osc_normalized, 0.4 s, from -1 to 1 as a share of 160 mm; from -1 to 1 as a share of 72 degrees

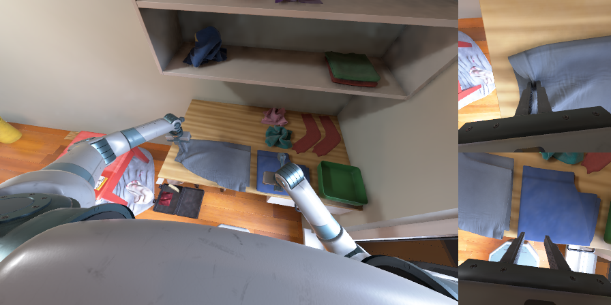R 422 -147 922, 26 0 -97, 0 -100 0, 50. L 595 386 817, 0 1 -100, 10 -99 -1, 11. Base. Head 10 58. Camera 122 13 1642, 52 9 -85, 17 -98 0

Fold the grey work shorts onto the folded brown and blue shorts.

[0.000, 0.000, 0.000, 0.000, 0.000, 0.000, 0.21, 0.002, -0.021, 0.037, 0.000, 0.000, 0.000, 0.92, 0.000, 0.000, 0.000, 0.000, 0.000]
